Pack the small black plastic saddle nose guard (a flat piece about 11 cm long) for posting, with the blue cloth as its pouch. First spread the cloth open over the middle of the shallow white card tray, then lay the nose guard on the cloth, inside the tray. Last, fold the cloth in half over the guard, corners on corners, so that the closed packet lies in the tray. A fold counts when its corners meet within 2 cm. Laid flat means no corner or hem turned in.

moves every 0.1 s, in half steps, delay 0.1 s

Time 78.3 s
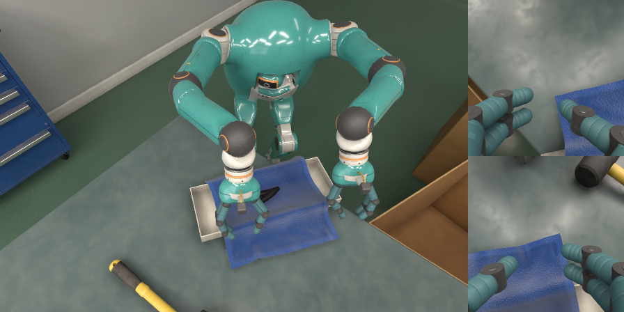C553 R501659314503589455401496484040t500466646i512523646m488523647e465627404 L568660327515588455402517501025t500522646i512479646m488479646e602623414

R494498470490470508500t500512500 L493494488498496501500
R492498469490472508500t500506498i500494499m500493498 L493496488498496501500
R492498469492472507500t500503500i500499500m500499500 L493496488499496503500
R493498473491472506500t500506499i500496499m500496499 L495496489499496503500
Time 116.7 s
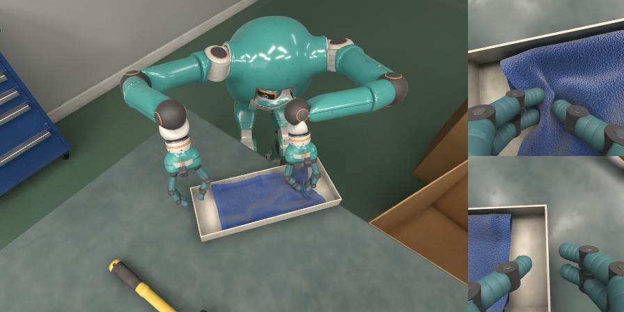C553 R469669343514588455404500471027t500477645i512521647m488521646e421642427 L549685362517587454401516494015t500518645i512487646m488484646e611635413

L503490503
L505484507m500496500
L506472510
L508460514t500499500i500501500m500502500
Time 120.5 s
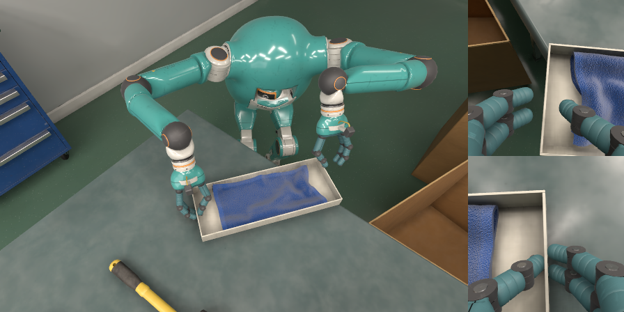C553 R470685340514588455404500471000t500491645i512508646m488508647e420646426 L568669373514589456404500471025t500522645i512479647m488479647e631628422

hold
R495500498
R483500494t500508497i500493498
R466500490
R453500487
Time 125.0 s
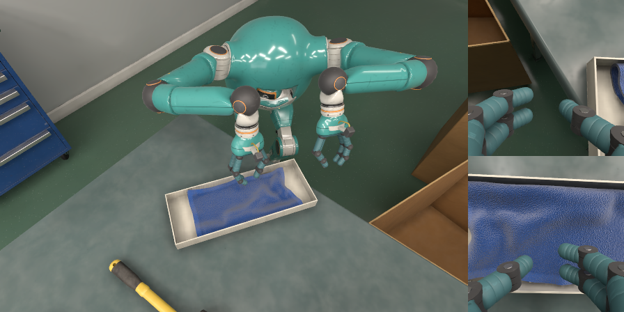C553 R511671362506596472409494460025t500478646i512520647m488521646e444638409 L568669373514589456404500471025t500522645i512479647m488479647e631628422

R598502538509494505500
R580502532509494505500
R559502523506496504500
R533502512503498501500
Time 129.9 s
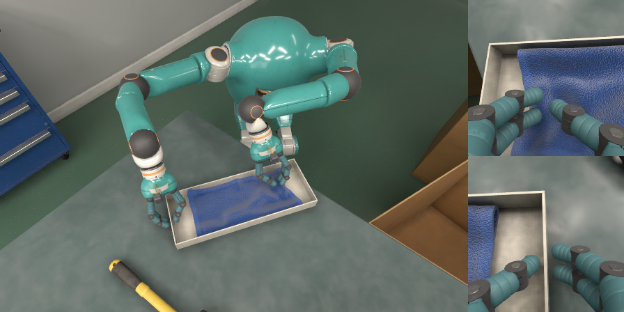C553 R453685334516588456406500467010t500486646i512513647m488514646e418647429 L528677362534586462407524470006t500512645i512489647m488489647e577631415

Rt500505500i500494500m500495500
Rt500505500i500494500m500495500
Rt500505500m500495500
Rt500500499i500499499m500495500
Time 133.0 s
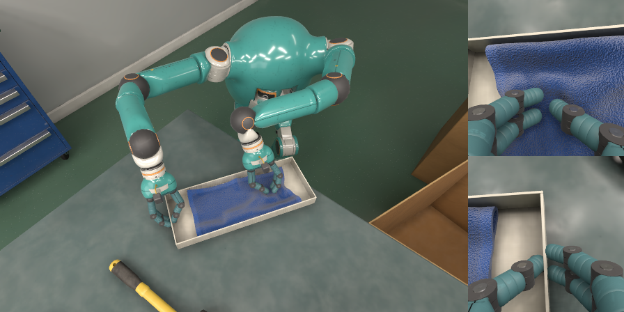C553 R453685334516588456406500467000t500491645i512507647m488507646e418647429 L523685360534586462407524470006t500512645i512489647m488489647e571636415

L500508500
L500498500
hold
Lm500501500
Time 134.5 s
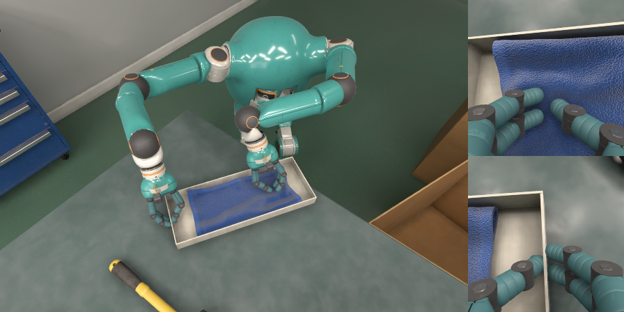C553 R453685334516588456406501467000t500491645i512507647m488507646e418647429 L526685361534586462407524471006t500513646i512489647m488490646e575636414

L517500504m500498501
L512500504t500499499m500498501
L510502503
Lm500498501
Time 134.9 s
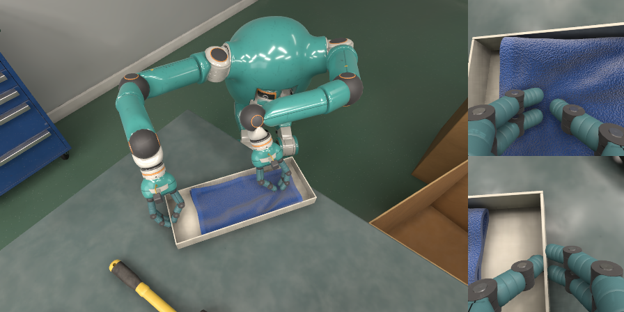C553 R453685334516588456406500467000t500491645i512507647m488507646e418647429 L530685363534586462407524471006t500512646i512489647m488490646e579635413

hold
hold
L498490501
L499478503m500498501
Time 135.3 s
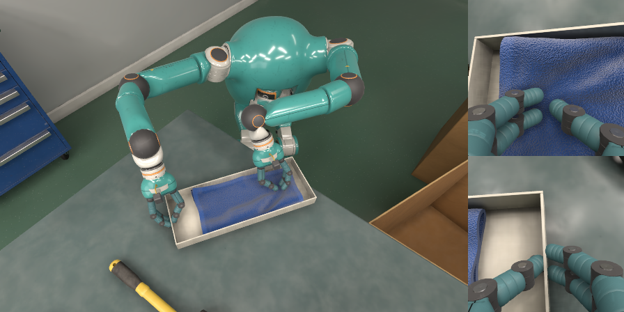C553 R453685334516588456406500467000t500491645i512507647m488507646e418647429 L530685363534586462408524471006t500512645i512489647m488489647e580635413

L499466507
L501460508t500505501i500495500m500496500
L512460513498500505500t500510501i500490500m500491500
L526462515496498510500m500492499
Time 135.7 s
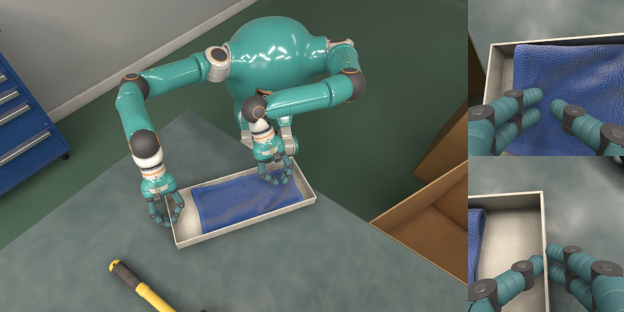C553 R453685334516588456406500467000t500491645i512507647m488507646e418647429 L530678364534586462407524471010t500514645i512487647m488486647e580632414

L544468517495498515500i500493500
L553476519496498517500
L558482522495498519500
L557482522494498517500
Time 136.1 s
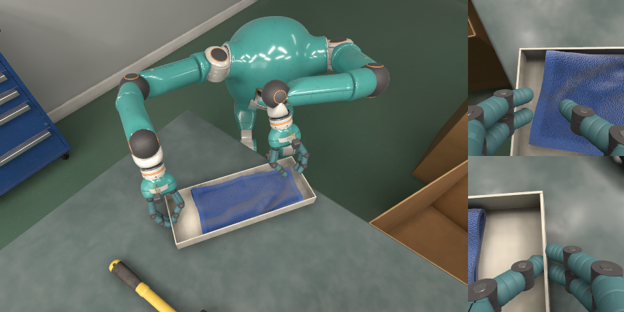C553 R453685334516588456406501467000t500491645i512507647m488507646e418647429 L540672368524588459406512469025t500522646i512479647m488480646e595628414

L549484519495498515500
L536488514498498512500
L517494506
L504498500
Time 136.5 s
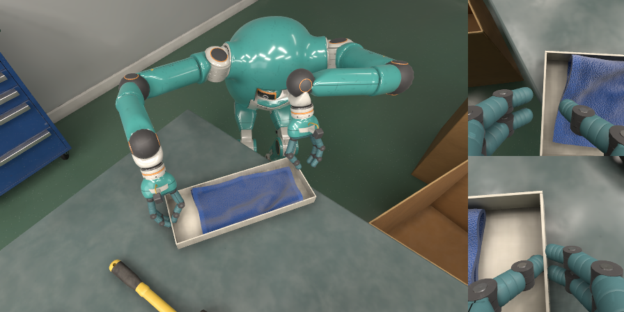C553 R453685334516588456406500467000t500491645i512507647m488507646e418647429 L549668372515589456405500467026t500522646i512479647m488479646e612627416

L500500500500500500500
hold
hold
L504504500498500505500
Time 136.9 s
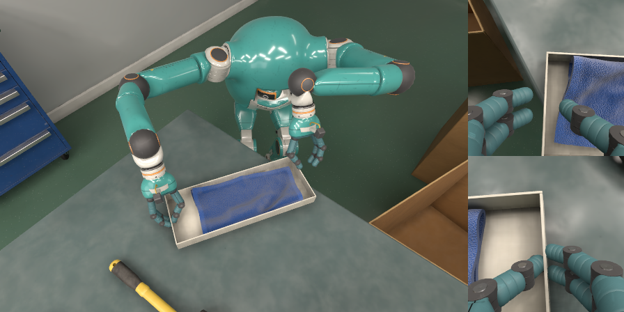C553 R453685334516588456406500467000t500491645i512507647m488507646e418647429 L549668372515589456405500468026t500522646i512479647m488479646e613627416

L510506503495500513500
L515506505492498523500
L516506507492500527500
L517508506490500528500
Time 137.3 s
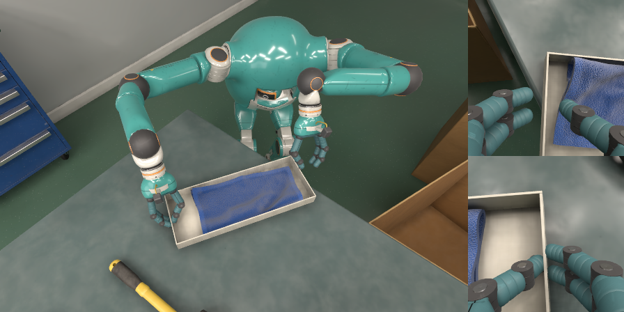C553 R453685334516588456406501467000t500491645i512507647m488507646e418647429 L552670373502587452407485468026t500522646i512479647m488479646e623630418

L519508505490500528500
L520508507490500528500
L519508505492500527500
L515508505492500523500
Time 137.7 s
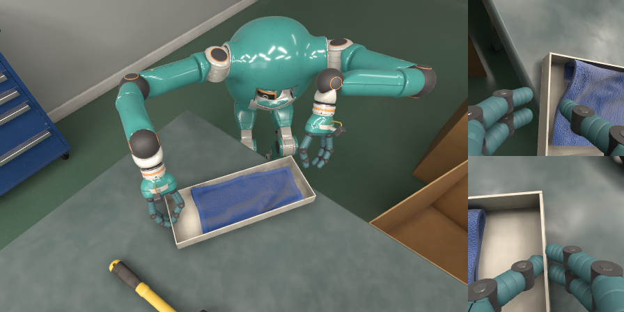C553 R453685334516588456406501467000t500491645i512507647m488507646e418647429 L555671374486583446411465469026t500522646i512479647m488479646e634634421

L510506504494500517500
L505502502497500510500
hold
hold
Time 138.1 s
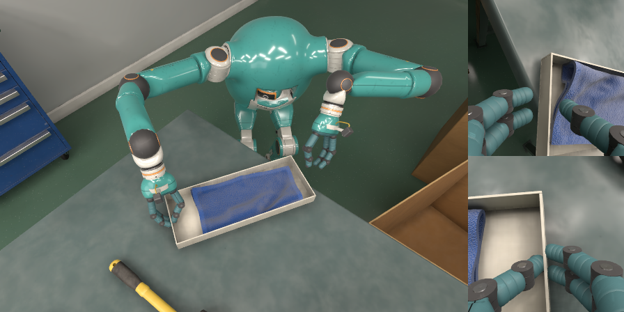C553 R453685334516588456406500467000t500491645i512507647m488507646e418647429 L557672374477579443416455471026t500522646i512479647m488479646e642638425

hold
L496502500503500492500t500495499i500505500m500505500
L488506498506500483500
L481508495509500475500i500505500e449476475
L478510494511500469500t500494498i500505498m500504499
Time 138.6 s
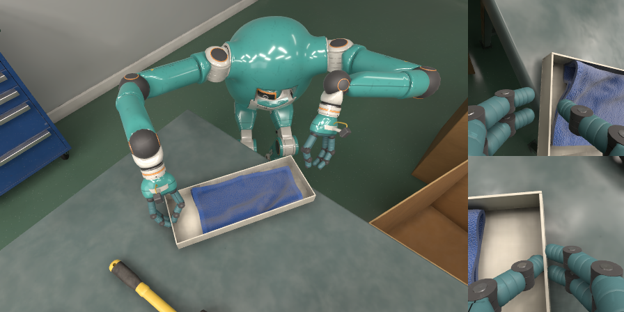C553 R453685334516588456406500467000t500491645i512507647m488507646e418647429 L556673374482581445413461470020t500519645i512482647m488482646e638637423

L479512496512500465500t500499500i500501500m500501500
L479512496512500465500t500495499i500504499m500504499
L481514495511500468500t500502501i500499501m500499501
L485518495510500472500
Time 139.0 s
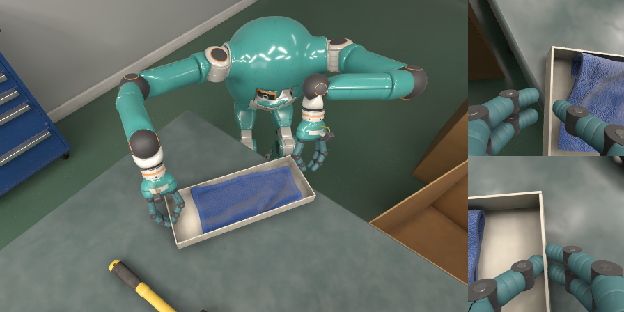C553 R453685334516588456406500467000t500491645i512507647m488507646e418647429 L552675373504588452406486467013t500515645i512485646m488485646e623632417

L491526493506500483500m500498501
L497534493
L501532493
L502522495
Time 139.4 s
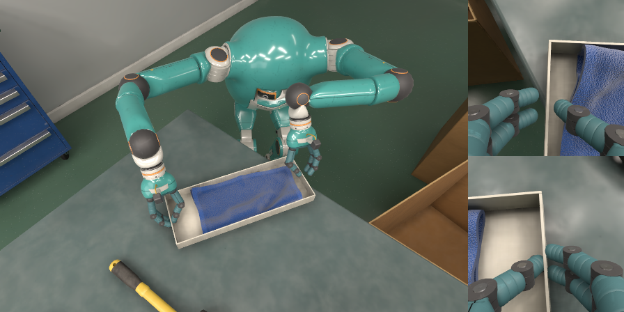C553 R453685334516588456406500467000t500491645i512507647m488507646e418647429 L550681372516589456406501467015t500517645i512485647m488484647e614633414

L499512498
hold
L500500500
hold
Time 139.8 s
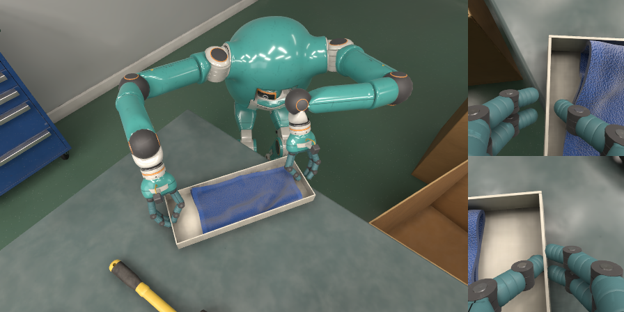C553 R453685334516588456406500467000t500491645i512507647m488507646e418647429 L550684371516588456406501467015t500517645i512485647m488484647e614635413

Lt500496500i500504500m500505500
Li500505500
Lt500496500i500505500m500506500
Lt500496500i500505500m500506500
Lt500496500i500505500m500506500
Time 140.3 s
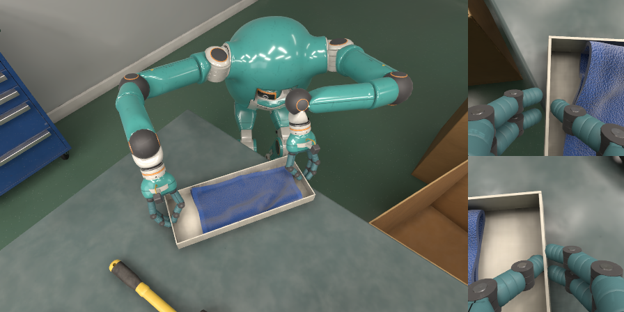C553 R453685334516588456406500467000t500491645i512507647m488507646e418647429 L550684371516588456406500467007t500513645i512489647m488489647e614635413

Lt500496501i500505500m500506500
Lt500499500i500503499m500502499
Lt500497498m500503498
Lt500494497i500504498m500505497
Lt500492496i500505497m500507497
Lm500506497
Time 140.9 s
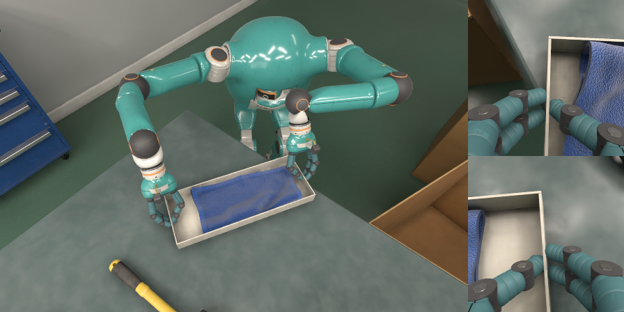C553 R453685334516588456406500467000t500491645i512506647m488507646e418647429 L550684371516588456406500467000t500510645i512493646m488494646e614635413

R502500499 L502500499t500492497i500506498m500507498
R511500491 L513500490i500505498m500507497
R527500481 L527500481
R542500470 L542500470
R550500463 L550500464
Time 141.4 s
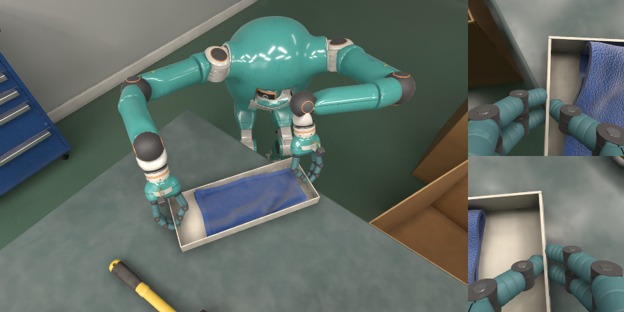C553 R458685330516588456406500467000t500491645i512507647m488508646e422648424 L555684367516588456406500467000t500510645i512493646m488494647e618635414

R555500460 L556500462
R555500460 L556500462
R555500460 L554500463
R553500461 L553500461
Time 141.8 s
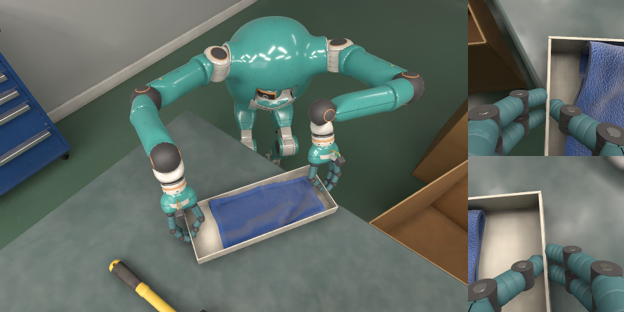C553 R469685322516588456406500467000t500491645i512506647m488507646e429649417 L566684360516589456406500467000t500510645i512494646m488494646e624637416

R553500461 L555500460
R555500460 L556500462e527498513
R555500460500500500500 L556500462
R555500460 L556500462500498500500
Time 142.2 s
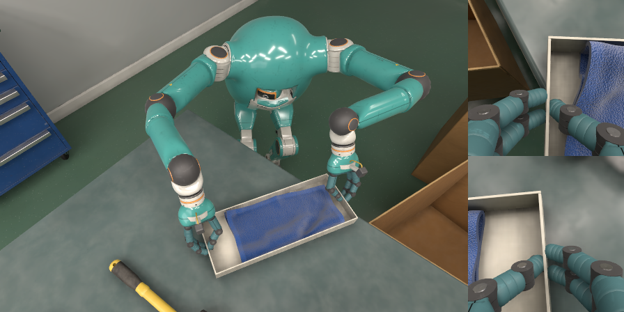C553 R481685314516588456406500466000t500491645i512506647m488507646e442649408 L578684351516589456406501467000t500510645i512494646m488494646e630638418

R553502461 L553500461
R551502462 L553500461
R543502467 L545500469
R533502476500498500500 L534500477
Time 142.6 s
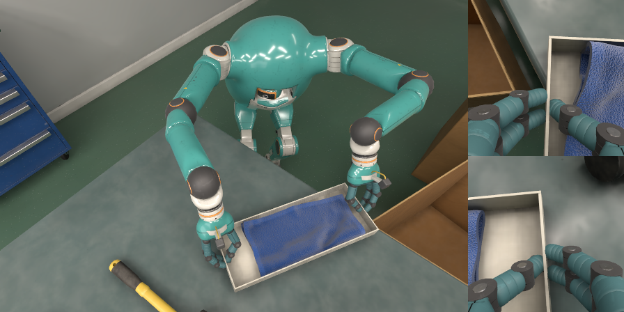C553 R492685306516588456406500466000t500491645i512506647m488507646e458648402 L589684343516589457406501466000t500510645i512494646m488494646e634639420

R516502487 L517500489
hold
R499502498 L500500500
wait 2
R500502500t500507497i500494497m500497499 L500500500t500494497i500503499m500504498
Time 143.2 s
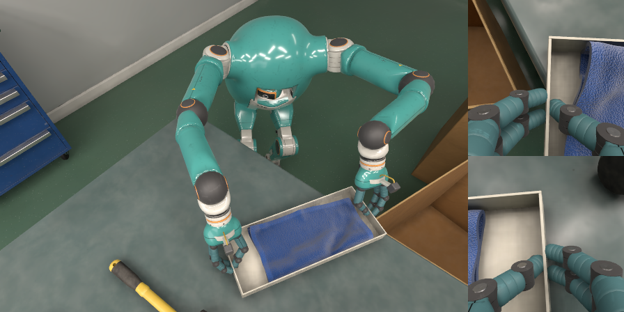C553 R495684303516588456406500466000t500491645i512506647m488507646e467647400 L592684341516589457406500467000t500510645i512494646m488494646e635639420

Rt500502499i500498499m500499500 Lt500498499i500501499m500501499
Rt500499500i500501500m500501500 Lt500501500i500499500m500499500
Rt500498500i500502500m500502500 Lt500502500i500498500m500498500
Rt500497500i500503500m500504500 Lt500503500i500497500m500497500
Rt500496500i500505500m500505500 Lt500504500i500495500m500496500
